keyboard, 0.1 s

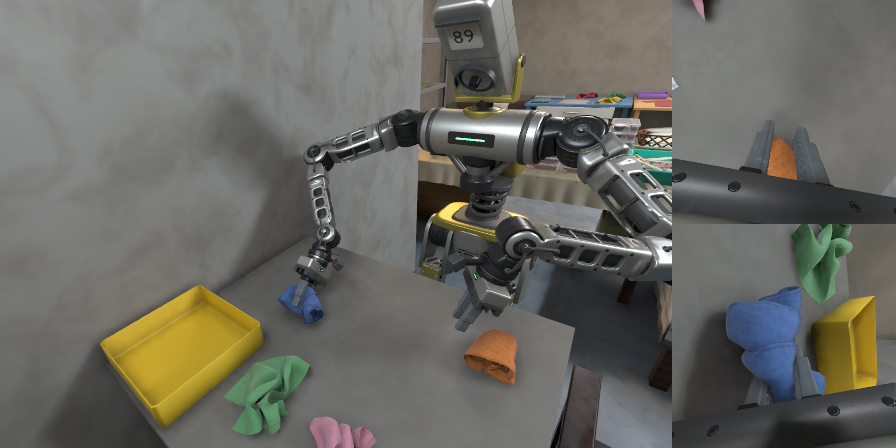R -153 596 702, -44 62 -65, -39 -79 -48, 17. L 215 501 508, -37 93 5, 15 0 99, 24. Base. Camera 637, -4 45 89, 100 8 0

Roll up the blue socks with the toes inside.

R> f1 w1 x2
